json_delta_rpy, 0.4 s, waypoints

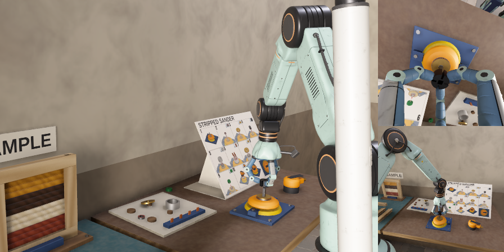R 322 -319 945, 0 0 -100, 22 98 0, 27, tips 0 -23 132, 19 10 132, -19 9 132. Base. Camera -204 850 1365, 57 -80 -18, -81 -59 3

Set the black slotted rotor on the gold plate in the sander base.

{"arm": {"position": {"x": 0.1, "y": 0.3, "z": -11.6}, "grip": 0.09, "thumb": {"thumb_x": 0.0, "thumb_y": 5.3, "thumb_z": -2.7}, "index": {"index_x": -9.8, "index_y": -5.1, "index_z": -5.7}, "middle": {"middle_x": 9.5, "middle_y": -5.3, "middle_z": -5.9}}, "base": {"forward": 0.2, "left": 0.1, "turn_left": 0.0}}
